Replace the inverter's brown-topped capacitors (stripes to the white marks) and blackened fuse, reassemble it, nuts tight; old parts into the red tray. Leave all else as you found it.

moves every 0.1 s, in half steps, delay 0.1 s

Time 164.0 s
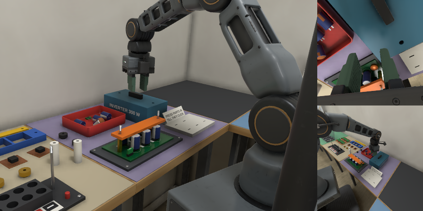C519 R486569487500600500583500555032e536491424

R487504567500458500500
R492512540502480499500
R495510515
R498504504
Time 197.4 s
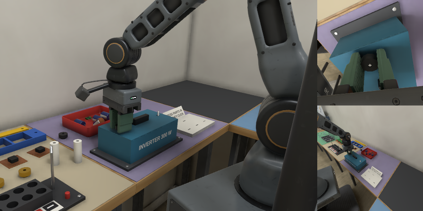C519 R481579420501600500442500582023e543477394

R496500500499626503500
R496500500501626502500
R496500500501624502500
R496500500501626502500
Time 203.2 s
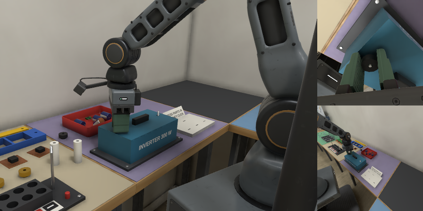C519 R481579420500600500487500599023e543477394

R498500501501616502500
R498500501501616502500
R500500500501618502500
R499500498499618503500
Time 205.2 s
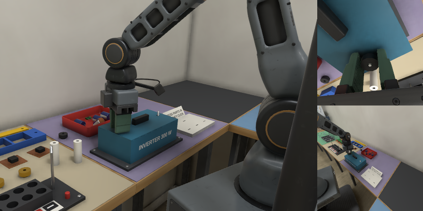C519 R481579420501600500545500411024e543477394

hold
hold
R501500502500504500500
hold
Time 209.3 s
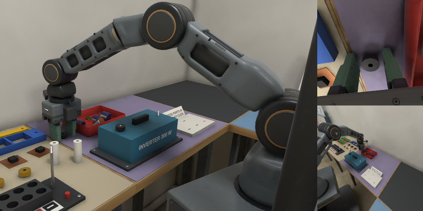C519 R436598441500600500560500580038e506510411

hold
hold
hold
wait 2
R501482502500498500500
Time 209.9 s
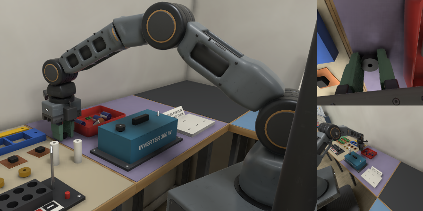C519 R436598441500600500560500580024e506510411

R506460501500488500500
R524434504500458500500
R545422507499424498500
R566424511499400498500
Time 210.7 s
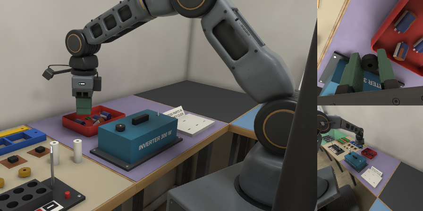C519 R454577444500600500476500597024e522492408

R601474515499388498500
R602478516501390497500
R602480516501388497500
R602482516499386498500
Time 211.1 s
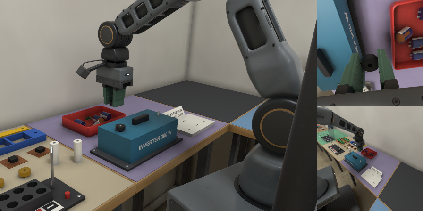C519 R475571448500600500413500550024e537482405

R599482516499390498500
R597482515502400499500
R588486513502416499500
R563498510499446498500
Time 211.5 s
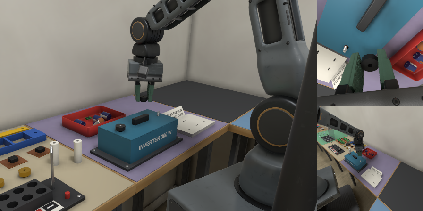C519 R495567451500600500403500475024e550476400

R535510507499476498500
R514510503
R506504501500498500500
hold
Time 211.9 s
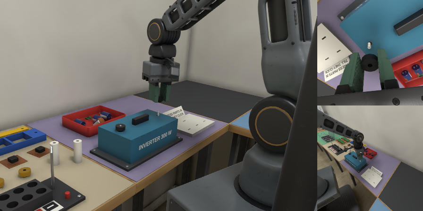C519 R505568453500600500413500451024e555475399

hold
R500512500
R499524503
R499530503
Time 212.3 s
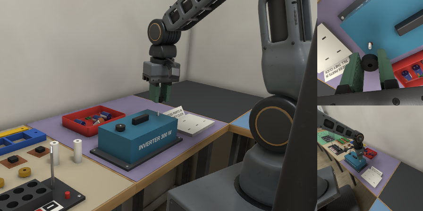C519 R505568453500600500413500451024e554475399

R500526500
R500522500
R500516500
R500512500
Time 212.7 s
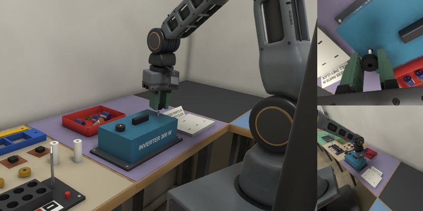C519 R505574453500600500413500451024e552476401

R500510500
hold
hold
hold
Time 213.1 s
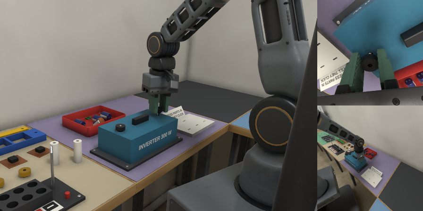C519 R505576453500600500413500451024e551476402

R500506500
R500510500500504500500
R500510500500526500500
R500504500500554500500
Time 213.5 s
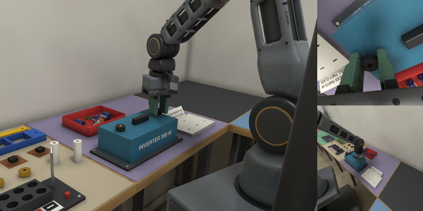C519 R505578453500600500411500454024e551476403

R500502500502586499500
R500502500503610501500
R500502500501620502500
R500502500500624500500
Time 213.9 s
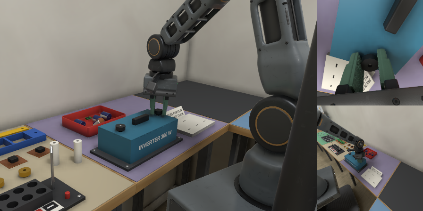C519 R505578453500600500402500518024e551476403

R500502500501624502500
R500502500501624502500
R500502500501622502500
R500502500501622502500
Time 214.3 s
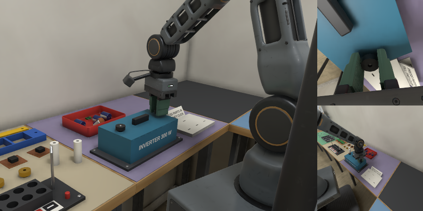C519 R505578453500600500452500588024e551476403

R500502500501622502500
R500502500501622502500
R500502500503622501500
R498502501503624501500
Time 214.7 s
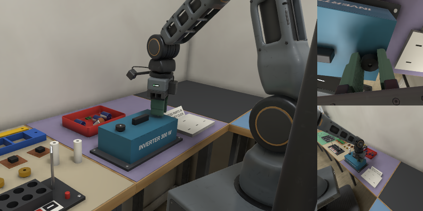C519 R505578453500600499538500593024e551476403

R498502501501624502500
R498502501501624502500
R498502501503624501500
R498502501503622501500
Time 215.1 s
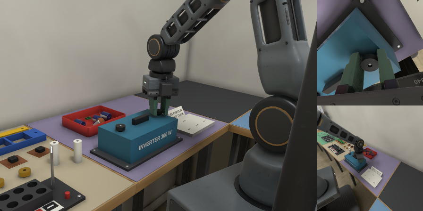C519 R505578452500600500592500538024e551476403

R498502501501622502500
R498502501501622502500
R498502501501624502500
R498502501501624502500
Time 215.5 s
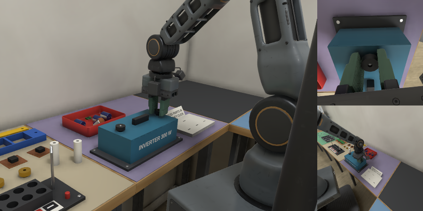C519 R505578452500600500588500453024e551476403

R498502501501624502500
R498502501501622502500
R498502501501624502500
R499502503503622501510
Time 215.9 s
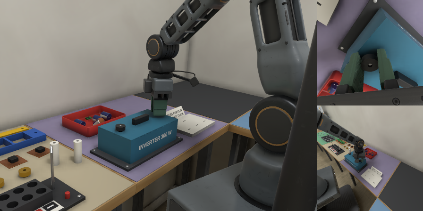C519 R505578453500600499509499400024e551477403

R499502503503602501508
R498502501503574501500
R498502501503542501500
R500500500501516502500
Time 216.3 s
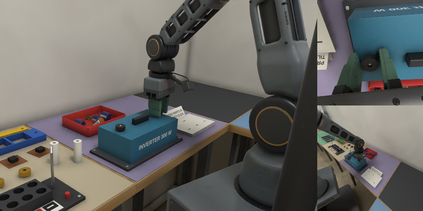C519 R505578453500600500446500416032e550477403

hold
R501500502500500500500
hold
R500500500
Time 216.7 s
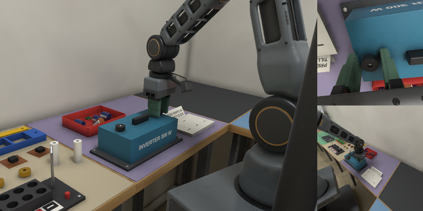C519 R505578453500600500443500418032e551477403

hold
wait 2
R500500500500472500500
R500500500500442500500
R500500500500412500500
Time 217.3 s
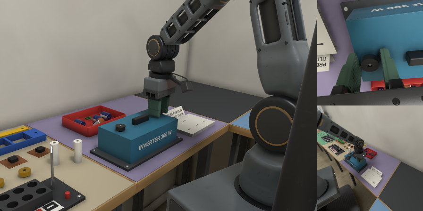C519 R505578453500600500449500414032e551477403

R500500500500390500500
R500500500499380498500
R500500500501378497500
R500500500500376500500
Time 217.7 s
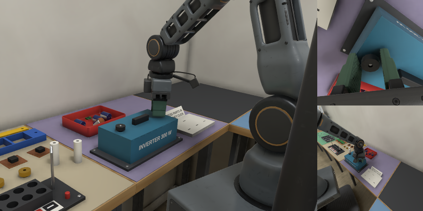C519 R505578453500600500520500402032e550477403

R500500500500378500500
R501498502500378500500
R500498500499378498500
R502500499499376498500
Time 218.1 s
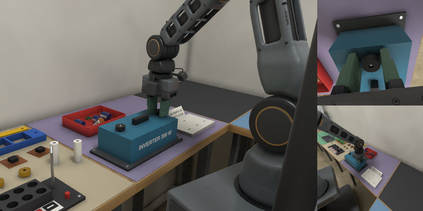C519 R505578453500600500589500454032e551477403

R500502500499376498500
R500500500500378500500
R500498500500378500500
R500500500500380500500
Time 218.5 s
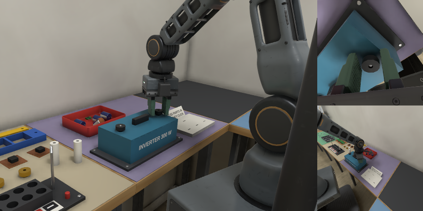C519 R505578453500600500595500530032e551477403

R500500500499378498500
R500500500499376498500
R500500500500378500500
R500500500500378500500
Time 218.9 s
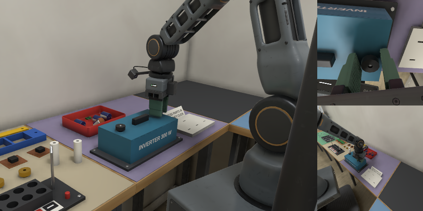C519 R505578453500600500537500593032e551477403

R500500500500378500500
R500500500500378500500
R500500500500378500500
R500498500502376499500
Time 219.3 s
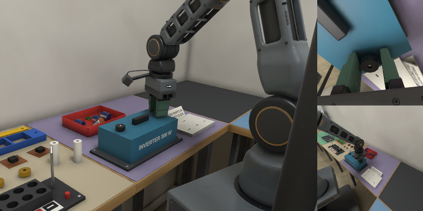C519 R505578453500600500442500581032e551477403

R500498500502376499500
R500500500499378498500
R501500502499380498482
R501500502500402500500
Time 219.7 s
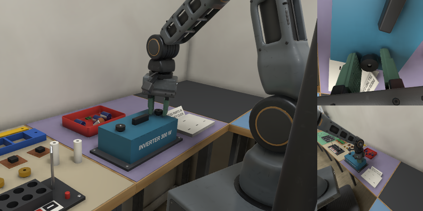C519 R505578453500600500401500516032e551476403

R502500499500428500500
R502500499500484500500
R500500500500540500500
R500500500500584500500
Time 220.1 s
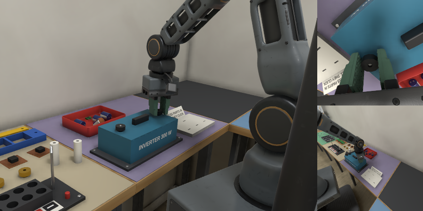C519 R505578453500600500409500459024e551476403

R500500500500610500500
R500500500501622502500
R500500500501624502500
R500500500501624502500
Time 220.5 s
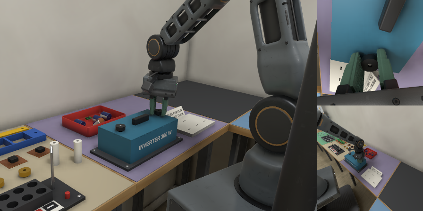C519 R505578453500600500404500529023e551476403

R500500500501624502500
R498500501501622502500
R498500501501622502500
R498500501501624502500
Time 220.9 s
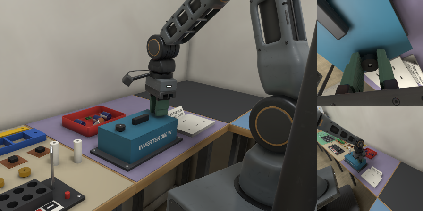C519 R505578453500600500452500588023e551477403

R498500501501622502500
R498500501503622501500
R500500500500624500500
R500500500500622500500
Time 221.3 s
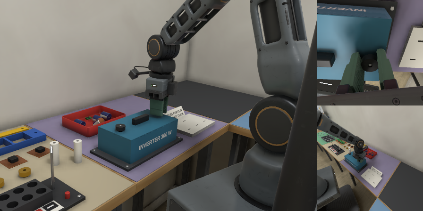C519 R505578453500600500538500592023e551476403

R500500500500622500500
R500500500501622502500
R500500500501624502500
R498500501501622502500
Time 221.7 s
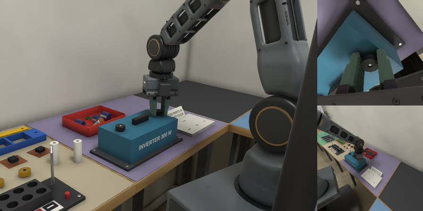C519 R505578453500600500598500518023e551476403

R498500501501622502500
R498500501501622502500
R500500500501624502500
R500500500501624502500
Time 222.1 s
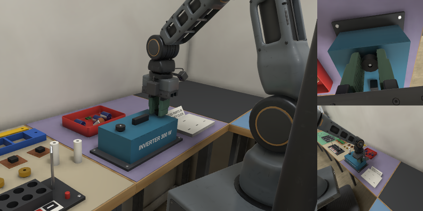C519 R505578453501600500583499444023e551477403

R500500500501622502500
R500500500503622501500
R500500500503620501510
R500500500503602501509
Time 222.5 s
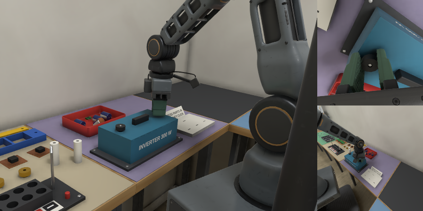C519 R505578453500600499497499400023e551477403

R500500500502574499500
R500500500500542500500
hold
hold
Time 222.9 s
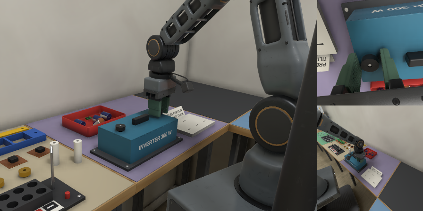C519 R505578453500600500446500416032e551477403

hold
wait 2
R500500500500472500500
R500500500500442500500
R500500500500412500500
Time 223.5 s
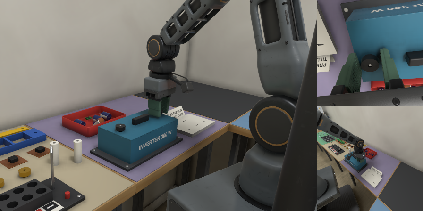C519 R505578453500600500445500417032e551477403

R500500500500392500500
R500500500499380498500
R500500500499378498500
R500500500500376500500
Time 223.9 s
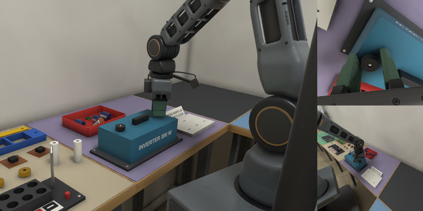C519 R505578453500600500520500402032e551477403

R500500500500378500500
R500500500500378500500
R500500500500376500500
R501500502500378500500
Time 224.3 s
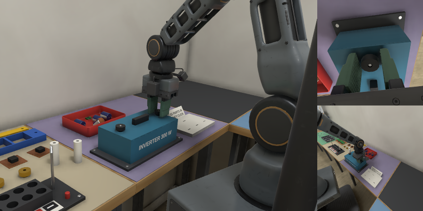C519 R505578453500600500589500454032e551477403

R501500502499376498500
R500500500501376497500
R499500498500378500500
R500498500500378500500
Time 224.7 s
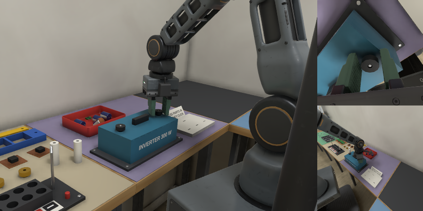C519 R505578453500600500591500541032e551477403

R501500502499378498500
R500500500499378498500
R500500500500378500500
R500500500500378500500
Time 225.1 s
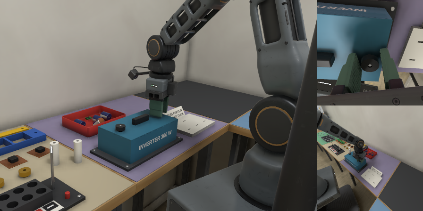C519 R505578453500600500526500596032e551477403

R500500500500378500500
R500500500500378500500
R500500500500378500500
R500500500502376499500
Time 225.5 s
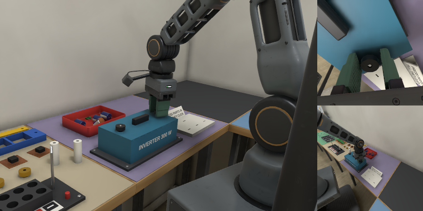C519 R505578453500600500442500581032e551477403

R500500500501376497500
R500500500499378498500
R500500500499382498482
R500500500500400500500
